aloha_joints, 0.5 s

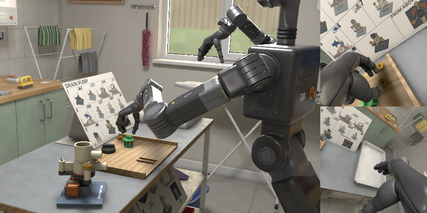R joints 97 51 -59 125 -102 106 -113, 393 -192 369, 0 0 -100, 100 0 0, 96, tips 15 -12 123, 21 106 124, 4 106 125, -13 107 122, -28 104 102. L joints 53 23 -56 85 20 -85 64, 581 143 62, 0 0 -100, -95 -31 0, 30, tips 15 -24 124, 24 -69 126, 6 -69 125, -10 -40 66, -22 -39 60. Torso joints 368. Base. Camera -451 1282 539, 59 -77 -23, -79 -61 4
[0.919, 0.398, -0.973, 1.479, 0.353, -1.486, 1.114, 0.31, 0.015, -0.024, 0.124, 0.024, -0.069, 0.126, 0.006, -0.069, 0.125, -0.010, -0.040, 0.066, -0.022, -0.039, 0.060, 1.685, 0.892, -1.026, 2.179, -1.782, 1.845, -1.974, 1.00, 0.015, -0.012, 0.123, 0.021, 0.106, 0.124, 0.004, 0.106, 0.125, -0.013, 0.107, 0.122, -0.028, 0.104, 0.102, 0.368, 0.000, 0.000, 0.000]

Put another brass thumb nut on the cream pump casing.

[0.876, 0.384, -0.989, 1.431, 0.314, -1.420, 1.129, 0.31, 0.015, -0.025, 0.124, 0.025, -0.069, 0.126, 0.005, -0.070, 0.125, -0.010, -0.040, 0.066, -0.022, -0.039, 0.060, 1.685, 0.892, -1.026, 2.179, -1.782, 1.845, -1.974, 1.00, 0.015, -0.012, 0.123, 0.021, 0.106, 0.124, 0.004, 0.106, 0.125, -0.013, 0.107, 0.122, -0.028, 0.104, 0.102, 0.368, 0.000, 0.000, 0.000]
